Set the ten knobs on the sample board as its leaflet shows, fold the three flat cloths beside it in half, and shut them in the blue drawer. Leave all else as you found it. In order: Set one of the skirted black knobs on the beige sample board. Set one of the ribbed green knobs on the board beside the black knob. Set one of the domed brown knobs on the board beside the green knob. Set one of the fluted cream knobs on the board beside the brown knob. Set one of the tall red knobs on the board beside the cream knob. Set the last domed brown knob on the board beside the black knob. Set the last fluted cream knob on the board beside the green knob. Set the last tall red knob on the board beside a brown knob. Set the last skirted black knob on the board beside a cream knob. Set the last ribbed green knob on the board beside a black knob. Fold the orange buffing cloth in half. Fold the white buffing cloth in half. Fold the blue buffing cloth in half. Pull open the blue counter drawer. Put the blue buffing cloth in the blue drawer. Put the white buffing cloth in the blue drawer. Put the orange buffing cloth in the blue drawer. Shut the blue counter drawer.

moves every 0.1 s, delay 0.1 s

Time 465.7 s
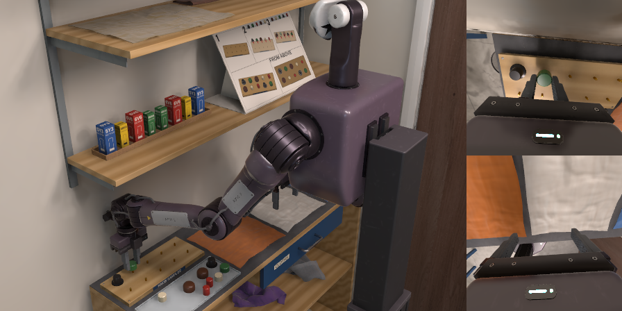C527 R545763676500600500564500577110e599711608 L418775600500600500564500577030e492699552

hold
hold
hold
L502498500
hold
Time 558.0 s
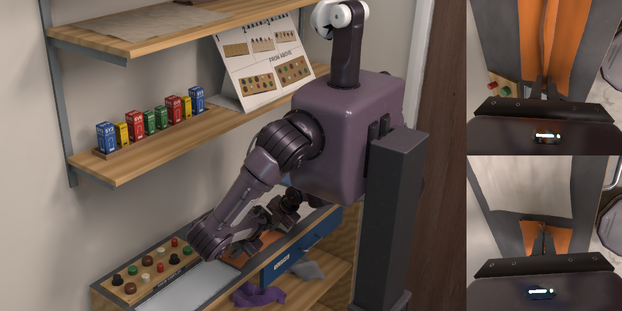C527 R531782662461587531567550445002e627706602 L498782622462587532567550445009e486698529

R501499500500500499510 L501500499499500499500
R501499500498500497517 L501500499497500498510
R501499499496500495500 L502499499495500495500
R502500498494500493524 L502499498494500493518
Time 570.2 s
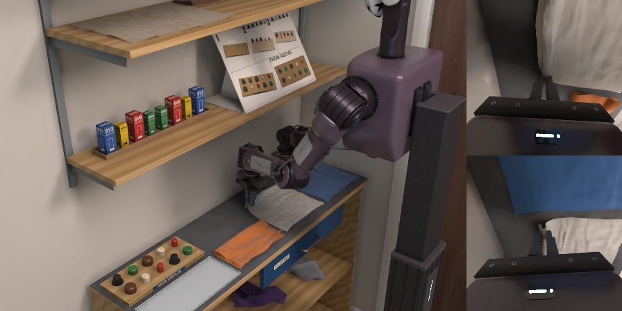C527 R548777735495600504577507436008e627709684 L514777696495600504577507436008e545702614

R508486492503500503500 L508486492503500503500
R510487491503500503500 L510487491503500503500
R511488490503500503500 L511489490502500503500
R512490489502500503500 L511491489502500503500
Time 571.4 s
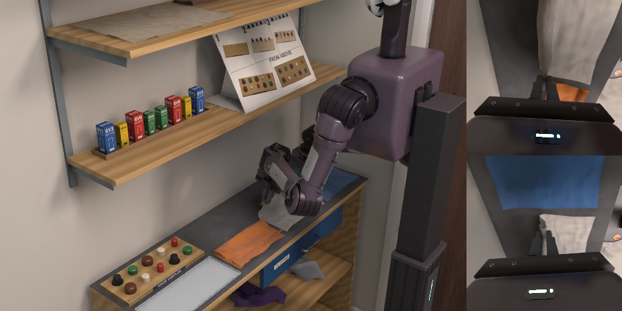C527 R563769721481597516575525438008e655711673 L529769683481597516574525438008e550708588

R513504488502500503500 L512504488502500503500
R512506488502500503500 L512505489502500503500
R512507490503500503500 L512507489503500503500
R512509490503500503500 L512509490503500503500
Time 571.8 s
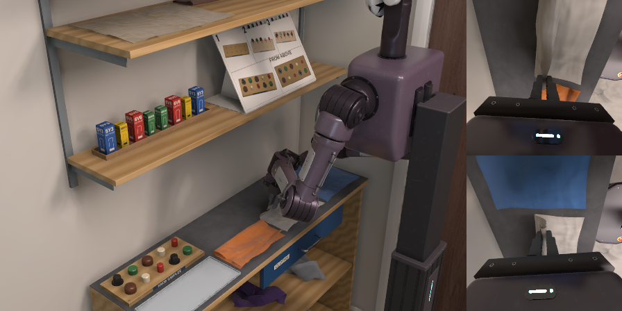C527 R569771717476595520573531439008e664709669 L535771678476595520573531439008e544706580

R511511491503500503500 L510510491503500503500
R510512492503500503500 L509512492503500503500
R508513492503500503500 L508514493503500504500
R506515494503500504500 L506515494503500504500
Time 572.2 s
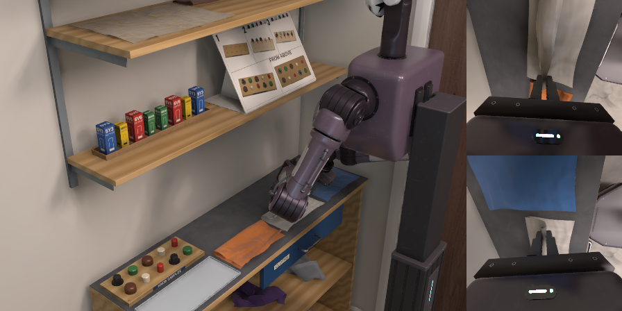C527 R573777713472593524572537441008e670707666 L538777675471593524571537441008e536701577

R505516496503500504500 L504515495503500503500
R503512498502500503500 L503511497502500502500
R502507499 L502507498501500502500
L501503499
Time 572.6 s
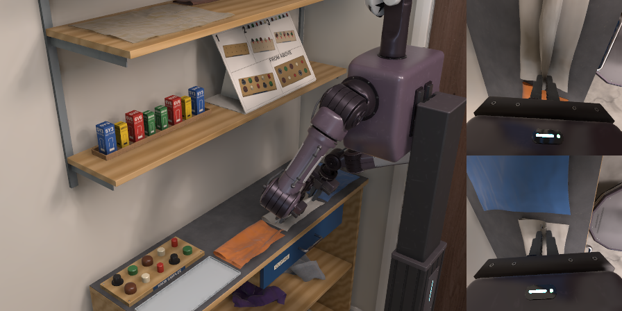C527 R574782712468591526570542442008e671706664 L539782673468591527570542442008e533699578

R501500499501500500500
hold
hold
hold
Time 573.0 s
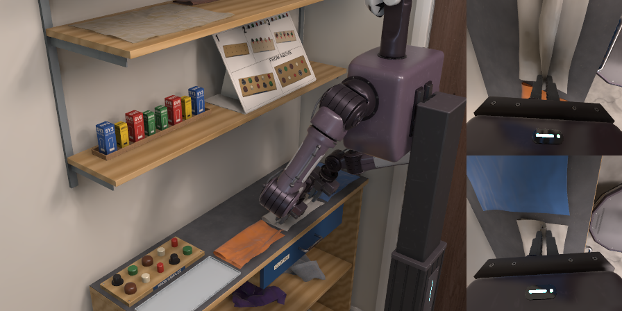C527 R574782712468591527570542442008e671706664 L540782673467591527570542442008e532699579

hold
R501500501
hold
hold
R501499500
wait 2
R501500500499500499508 L501500499499500499508
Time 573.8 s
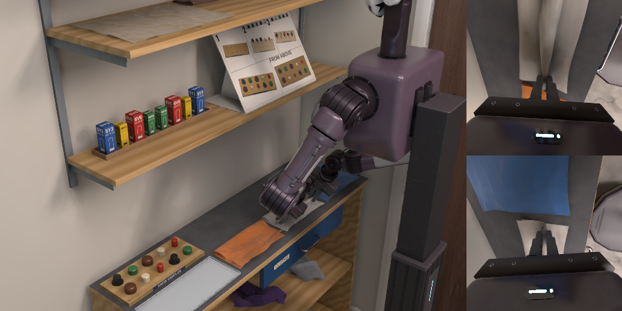C527 R574782712468591527570542442008e671706664 L540782673468591527570542442008e532699579

R501500500498500498511 L501500499498500498511
R502499499497500497500 L502499499497500497500
R502499498495500495517 L502499498496500495517
R502499497495500494500 L503500498495500494500
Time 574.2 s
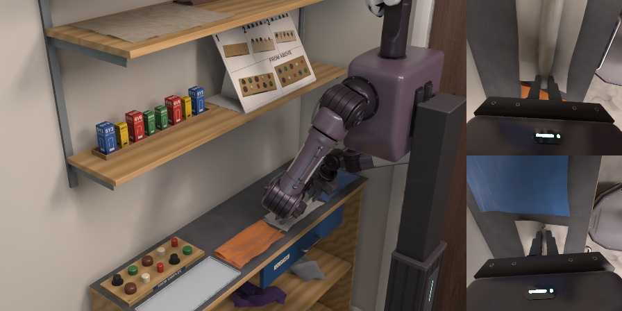C527 R574782712471593524572537441010e669707664 L540782673471593524571537441024e536701578

R502500497495500494513 L503500498495500494505
R503500497495500494500 L503499498495500494500
R504499498495500494504 L503499497495500494504
R503499497495500494500 L503499497494500494500
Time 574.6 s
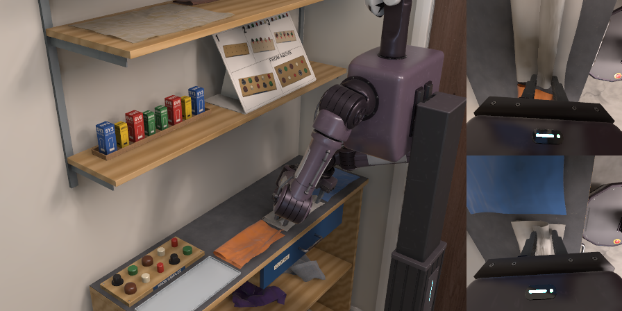C527 R575782711480597516574526438034e665708665 L541782673481597516574525438034e545706579

R504499496495500494503 L504499497495500494503
R505498496495500494500 L506498496495500494500
R507496494496500495500 L507496494496500495500
R509493492496500496500 L509493493497500496500
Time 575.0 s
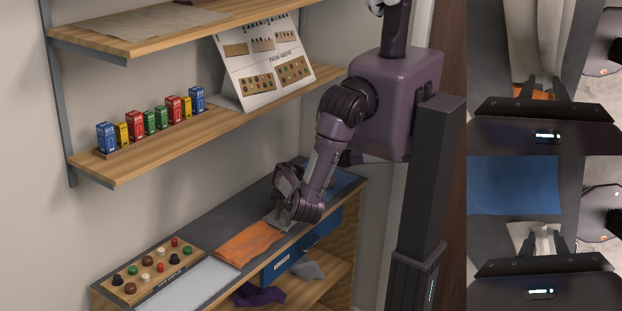C527 R577782710489599509576514437037e662709666 L543782671490599509576513437037e554709581

R510492491497500496503 L510492491497500497503
R510492492497500496500 L509492491497500497500
R508490494497500497500 L507490494497500497500
R504488496498500498500 L504488497497500498500
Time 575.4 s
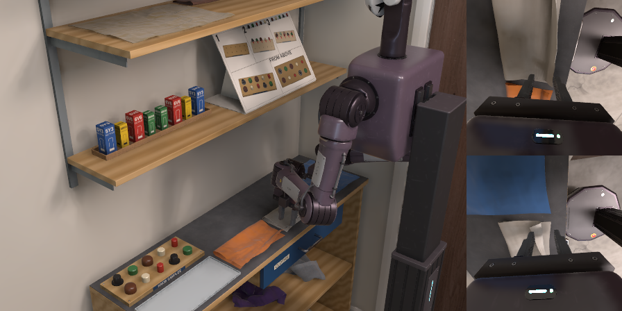C527 R581779707495600504577507436040e664709666 L546779668495600505577507436040e561711581

R501487499499500498500 L501487499498500499500
R499486501499500498500 L500486501499500499500
R498486501499500499504 L499486501499500498504
R499486500499500499500 L499486500
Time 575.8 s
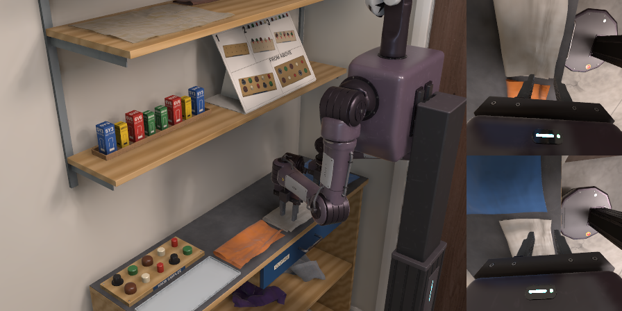C527 R581773706498600502577503436040e664709667 L547773668498600502577503436040e569712585

R500486500499500499500 L500487500499500499500
R500490500499500499500 L500490500
R500494500 L500494499499500500500
hold
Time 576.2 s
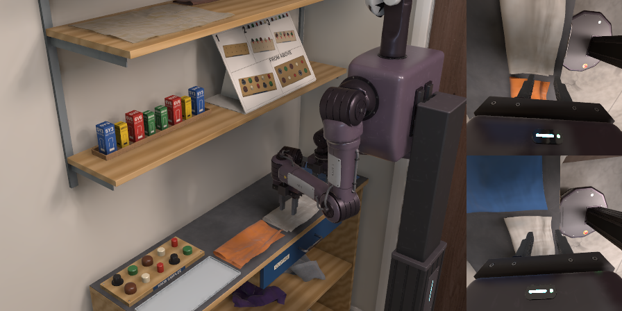C527 R581768707499600500577501436044e663709669 L547768668500600501577501436040e577712590

hold
hold
hold
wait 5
B501496496
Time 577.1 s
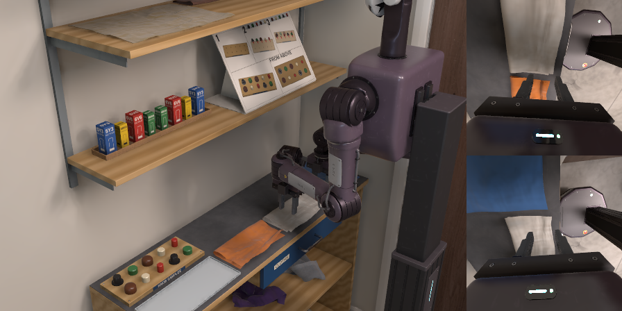C527 R581767707500600500577500436044e663709669 L546768668500600500577500436044e577712590

B503486485
L501499501 B505472470
R503501503499500500500 B507460458
L505499505499500500500 B509453452
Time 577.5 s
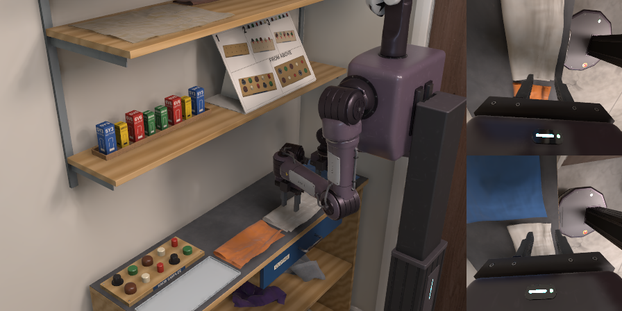C527 R589767715500600501573500432044e672709675 L553767679500600501573500431044e580712604

R503500502 B509452451
B507459457
B505470469
B503485484
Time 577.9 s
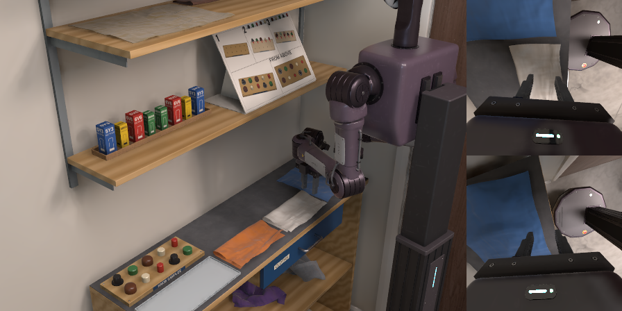C527 R615768739499600499562500422044e688709684 L574767708500600499562499422044e589712626

hold
hold
hold
hold
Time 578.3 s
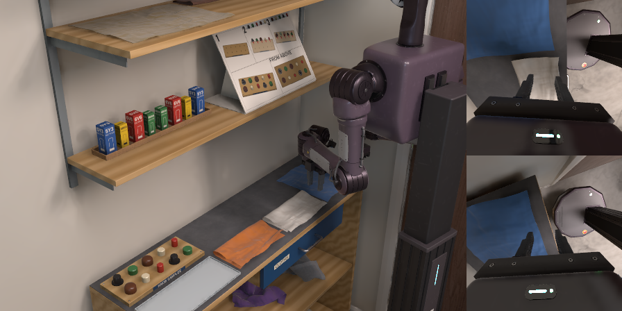C527 R616767738500600500561500421044e689709685 L574767708500600500561500421044e589712626

hold
hold
hold
hold
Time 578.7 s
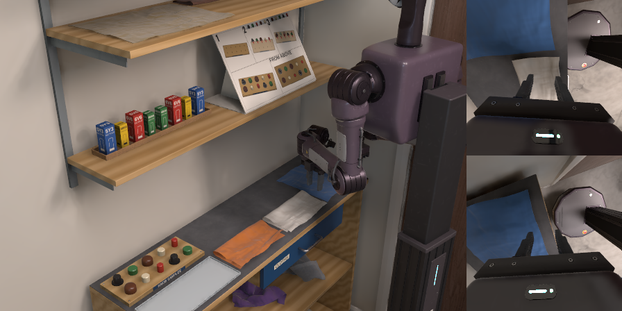C527 R617768739500600500561500421044e689709684 L575767709500600500561500421044e589712627

hold
R499499499
R498500503 L499500503
R495501508500499500500 L497500507500499500500
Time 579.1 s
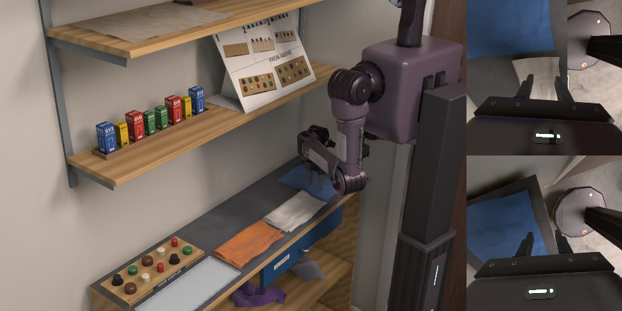C527 R617767739500600500561500421044e689709685 L575767709500600500561500421044e589712627

R489501515501498499500 L493501514500498500500
R484501521501497499500 L489502519500497500500
R482502524501496499500 L488502522500496500500
R482502523501496499500 L489502522501496500500
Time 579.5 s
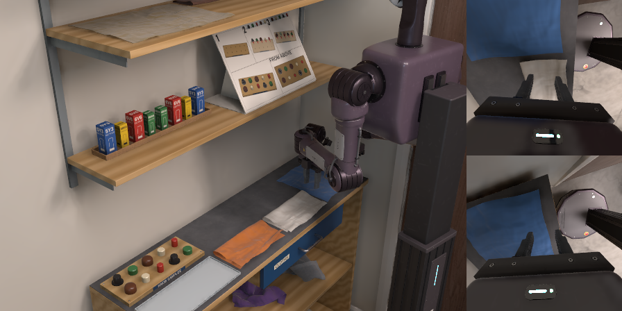C527 R611768747501600501564500423044e680711692 L571768716500600499564499423044e585711635

R483502523501497499500 L490502522501497500500
R483501523502497500500 L489502521500497500500
R482501523502497500500 L489501521500496500500
R483502523501497499500 L489501521501496500500
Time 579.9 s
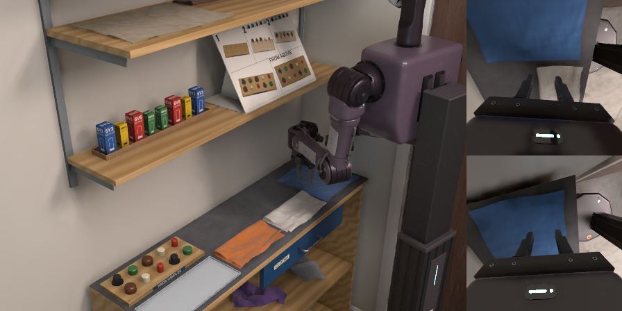C527 R604769756502600502568500426044e673712698 L567770725500600500567499426044e580710642

R483502524501497499500 L489502522501497500500
R482502524501496499500 L488502522500497500500
R482501523501496499500 L489502522500496500500
R483501523502497500500 L489502521501496501500
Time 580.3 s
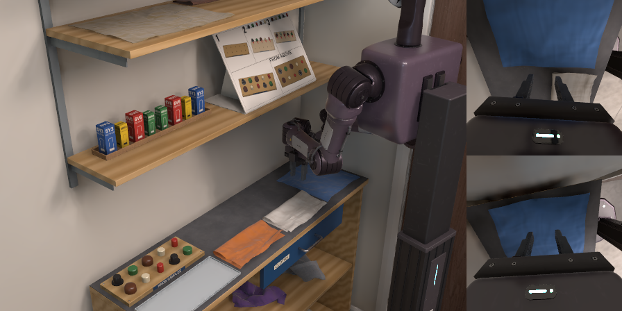C527 R595771769504600504572499430044e661709710 L560771737501600499572499430044e572706653

R483501523502497500500 L489501521501497501500
R483501523501497499500 L489502520500497500500
R483503523501497499500 L490504520500497500500
R485506522501497500500 L490507518501498500500
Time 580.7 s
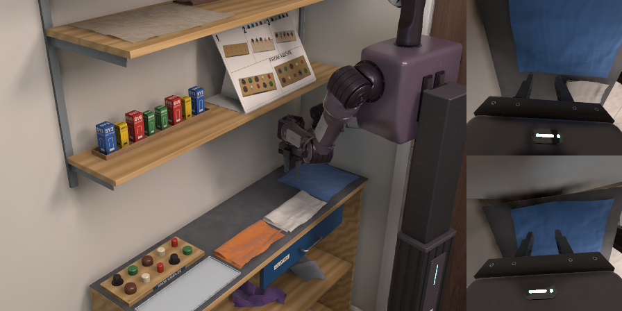C527 R587772780506600506575500434044e651705719 L555772746500600499575499434044e567700663

R491513519501498500500 L492513512501499500500
R495518515 L494518506
R498515509 L495514503
R500509505 L497508501
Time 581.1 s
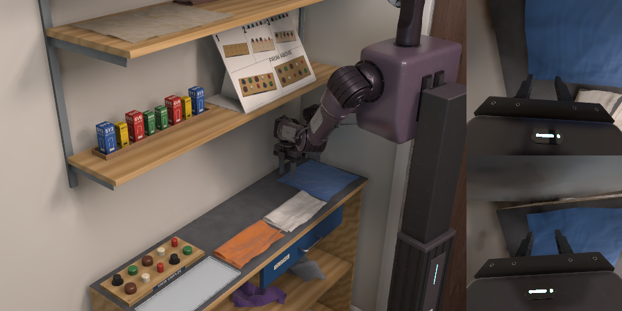C527 R583778787506600506577500436044e645700724 L552778752500600500576500435044e564696668

hold
L501500498
hold
R501499499
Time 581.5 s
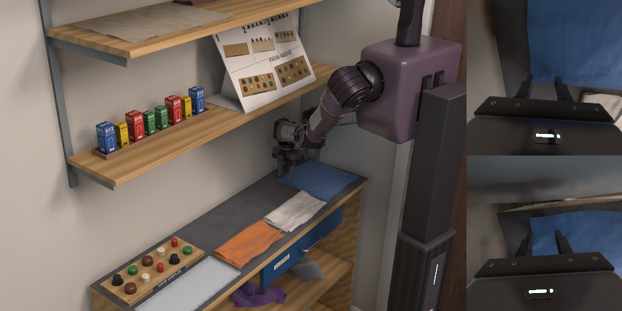C527 R582781789506600507577500436044e643699726 L551781752500600500576500435044e564695670

hold
R500499499
hold
hold
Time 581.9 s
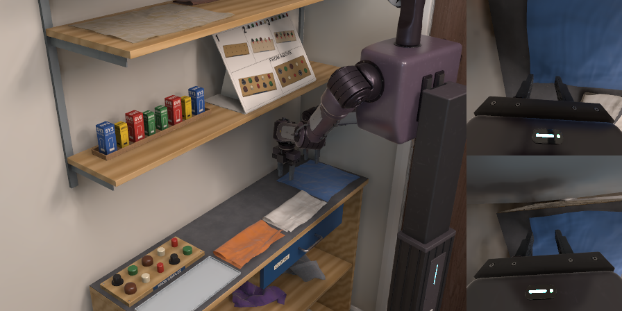C527 R582781789506600507577500436044e643698726 L551781752500600500576500435044e564695670

L501498498
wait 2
R501500499 L500500498
R501502499 L500501498
R501504499 L500504498
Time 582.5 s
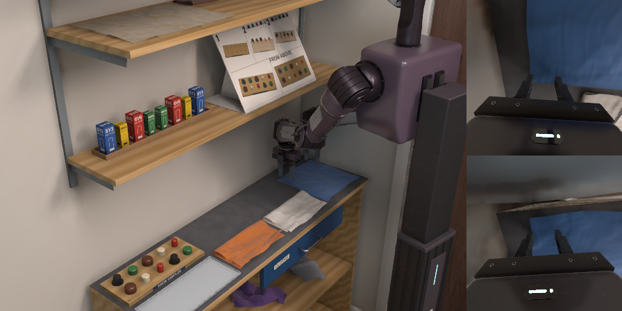C527 R582781789506600507577500436044e643698726 L551781752500600500576500435044e564695670

R501506499 L500506499
R501507499 L500507499
R501506499 L500507499
R501504499 L501505498
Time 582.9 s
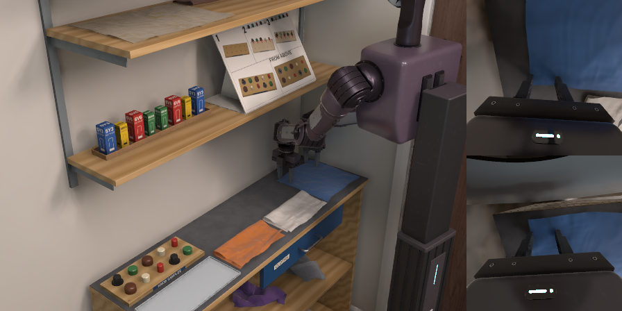C527 R583785789506600507577500436044e641697727 L551785752500600500576500435044e564693672

R501502498 L501502498
hold
hold
hold
R502501497500500500494 L502501497500499500494
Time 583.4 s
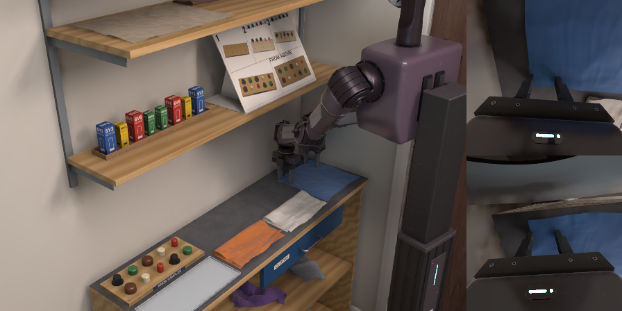C527 R582785789505600507577500436044e641697727 L551785752500600500576500435044e564692672

R503501496500500500490 L503501497500499500490
R504501496 L504501496
R505501495500500499490 L504501495500500500490
R505501496500500499493 L504501494
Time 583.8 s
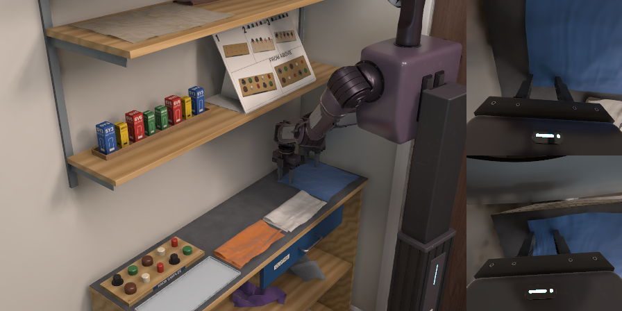C527 R583785789505600507577501436034e642698726 L551785752500600500577500436043e564693672

R505501496499500500490 L503501495500500500490
R504501496 L504501495500500499490
R504501496500500499493 L503501496500500500492
R505501496 L503501495
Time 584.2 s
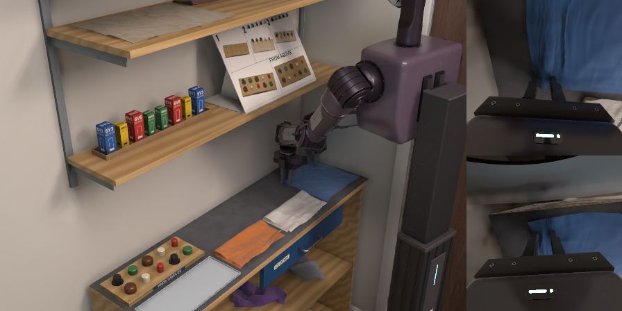C527 R584785788505600507577501436018e643699725 L553785751500600500577500436018e564695670

R505501496500500500495 L503501495500500500495
R506501495 L504501495
R506501495500500499494 L504501495500500499494
R506501496500500499494 L504501494500500499494
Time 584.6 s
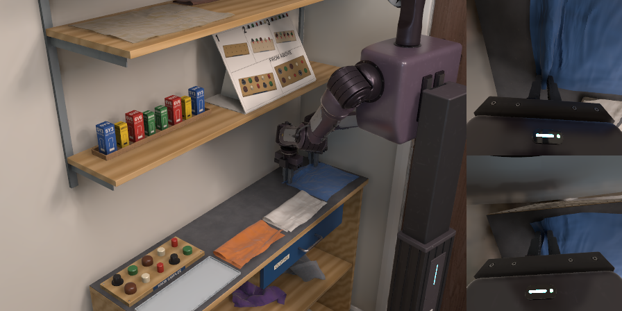C527 R585785787505600507577501436006e645700724 L553785750500600501577501436009e565696668

R505502496 L503501494
R505501497499500499500 L503501495499500500500
hold
hold
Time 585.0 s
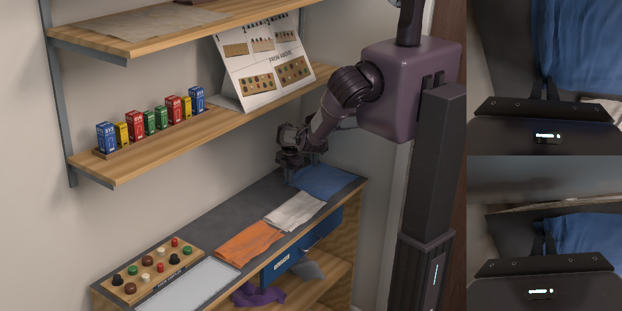C527 R586785787505600507577501436005e645701723 L554785750500600501577500436008e565697668

hold
hold
R503499497501500499500 L502498496500500500500
R504495497502500499500 L502495496501500501500
R505489497503500500495 L502489496502500502500
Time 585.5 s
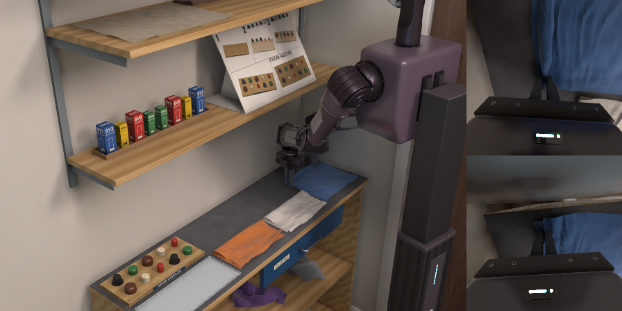C527 R586785786506600508577501436004e646701723 L555785749500600501577501436008e565697667

R504484497504500501500 L502483496502500503500
R504483495504500502500 L504482494502500503500
R506483494503500502500 L505483493503500503500
R507484493502500502500 L506485493503500503500
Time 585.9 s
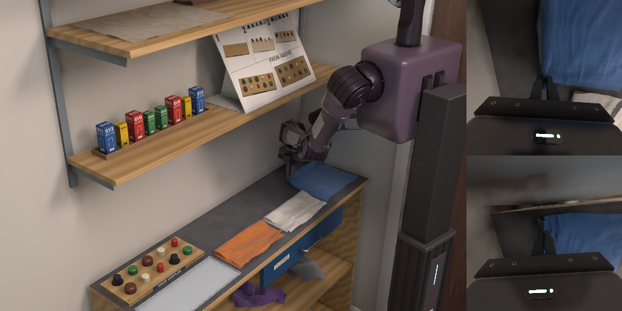C527 R588777784503599514577506436002e654706718 L556777747495600505576507436008e566702659

R508486492502500503500 L507486492502500503500
R510488491503500503500 L509487491502500503500
R511489490503500502500 L510489490503500503500
R511490489502500502500 L511490489503500503500
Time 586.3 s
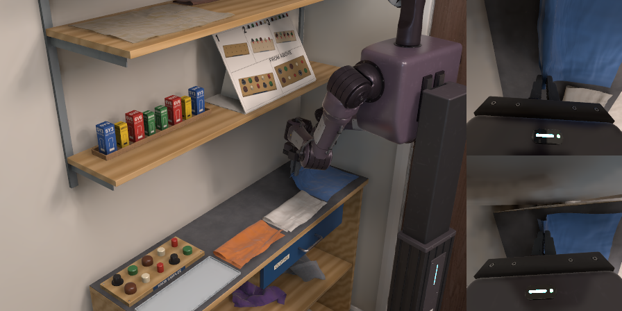C527 R592772781499599517576512437002e662709713 L560772744490599509576513436008e567706651

R511491488502500503500 L511491489502500503500
R512493488502500503500 L511493488502500503500
R512495488502500502500 L512495488502500503500
R512497488502500502500 L512497488502500503500
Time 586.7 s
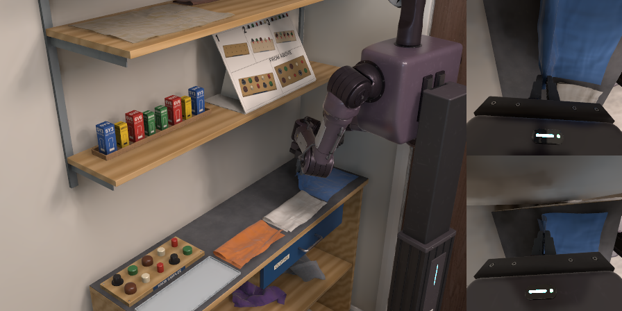C527 R597769776495598520576516437002e668711708 L565769740486598512575518437008e567707646

R513498488503500503500e519502490 L512498487503500503500
R513499488503501503500 L512499487503500503500
R513500487502500502500 L513501487502500503500
R513502488502500502500 L512503488502500503500
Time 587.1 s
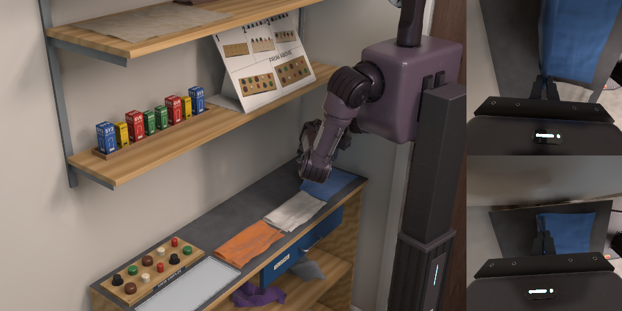C527 R603768771491597524575522437002e679712701 L571768734481597516574525438008e564708638

R512505488502500503500 L511504489503500503500
R511506488503500503500 L511505489503500503500
R511507489503500503500 L511507489503500503500
R511509490503500503500 L511509489503500503500
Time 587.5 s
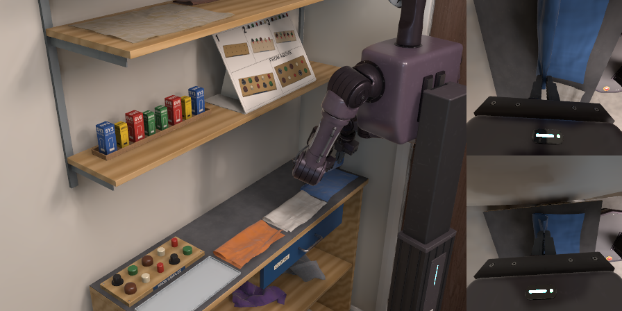C527 R608771766487595527574528438002e686711694 L576771729476595520573531439008e558707635

R510511490502500503500 L510510491503500503500
R508512491503500503500 L508512492502500503500
R507513492503500503500 L507514493503500503500
R506515494503500503500 L505515494503500503500
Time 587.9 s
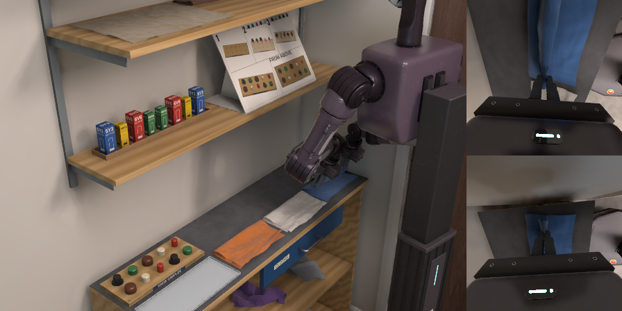C527 R612777762483594531572533439002e690710689 L580777726471593524571538441008e552704637

R504515496503500503500 L503515495503500503500
R502511497502500502500 L503511497502500502500
R501506498501500502500 L501506498501500502500
R501503499 L501502499
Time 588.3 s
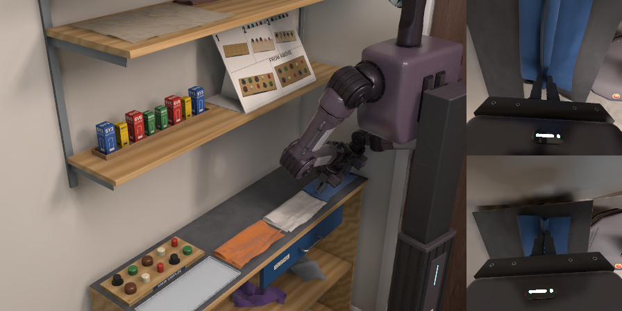C527 R613782761479592533571538441002e691709686 L581782725468591527570542442008e550703640

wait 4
L500500499
hold
L500500499
hold
hold
R501499499500500499512 L500500499500500499500
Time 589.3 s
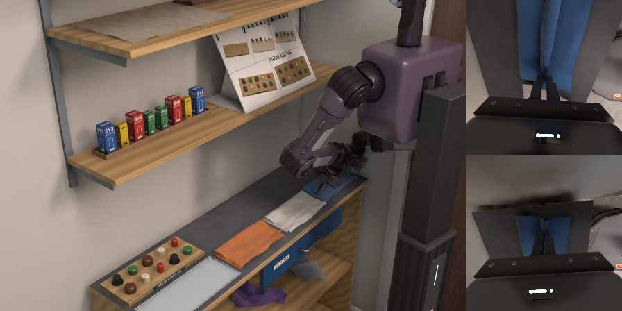C527 R613782761479592533571538440002e691709686 L581782725468591527570542442008e550702640

R501499498499500498521 L501500499499500498510
R502499498497500497500 L501499499497500496500
R502500497496500495526 L502499498495500495516
R502500497496500494500 L502500497495500494500
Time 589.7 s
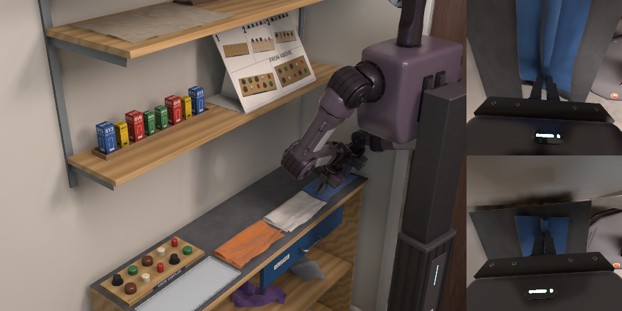C527 R614782761483594530572533439006e690710688 L581782725472593524571537441010e553705638

R503499497495500494519 L502500497495500494512
R503499497495500495500 L503499497495500494500
R502499497495500495503 L503499497495500494504
R504499496495500494500 L503499497495500494500
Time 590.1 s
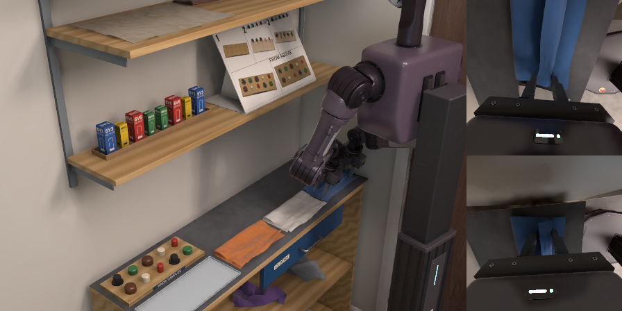C527 R615782760490596524575523438032e688710690 L582782724480596517574527438030e559707635

R504498496496500494500 L503499496495500494503
R506496494496500495500 L505498495495500495500
R508494492497500496504 L507496493496500495500
R509492492497500497500 L509494492496500496500
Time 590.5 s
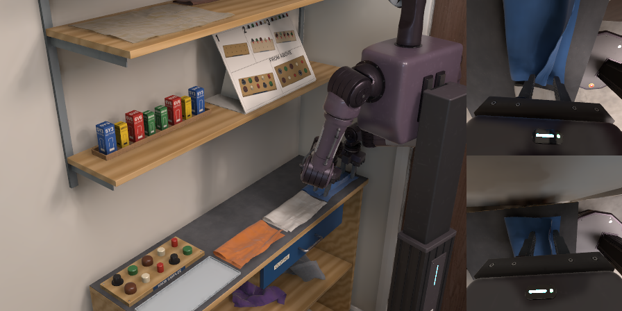C527 R617781758499599517576511436039e688710693 L584782722490599509576514437037e568710633

R509492491497500497500 L510492491497500497503
R507491493498500497500 L508491492497500497500
R505490495498500497500 L506490494498500497500
R502489498 L504489496498500498500
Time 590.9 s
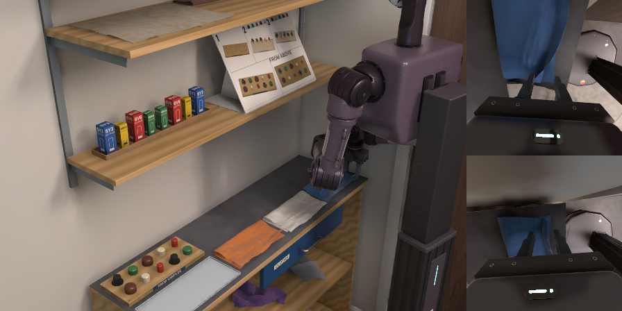C527 R620778755503599514577506436039e689710693 L588779719495600505577507436040e574711632

R499488500499500499503 L501487499498500498500
R499487500499500498500 L499486500
R499486500499500498504 L498485500499500499504
R499486500499501499500 L498486500499500499500
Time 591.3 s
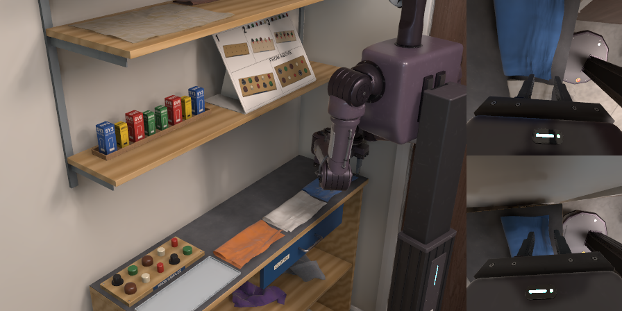C527 R621772755506599511577502436039e689710695 L588773719498600502577503436040e581712631

R499487500499500499500 L499487500499500499500
R499491499499500499500 L500490499499500499500
R499494499 L500494499
L499497499
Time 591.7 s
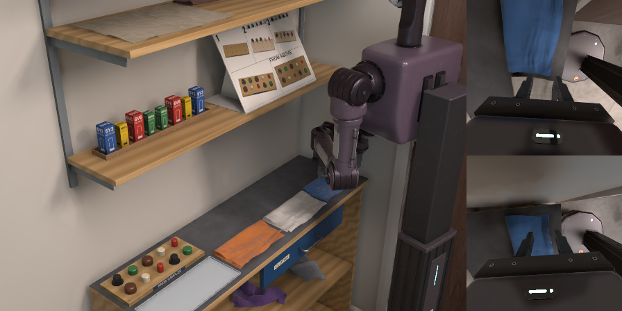C527 R620768756508599510577501436043e689710696 L588768719500600500577500436044e585712632

L499498499
hold
hold
B499500500
